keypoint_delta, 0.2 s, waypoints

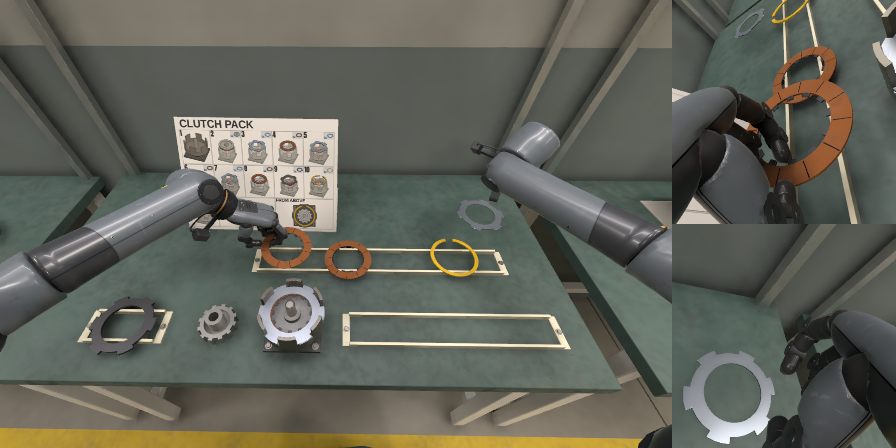R 414 500 562, -1 100 0, 64 0 76, 23, tips 17 19 108, 26 73 109, 6 44 75, -13 41 67. L -166 555 438, 3 100 0, -95 3 -30, 7, tips 17 -29 107, 25 -61 110, 6 -44 72, -13 -41 64. Base. Camera 633, 0 74 67, 100 0 0

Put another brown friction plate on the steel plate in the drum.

R500499499t500500500i500500500m500500500r500500500 L499481462523499498510497494t501498499i500505498m500500500r500500501
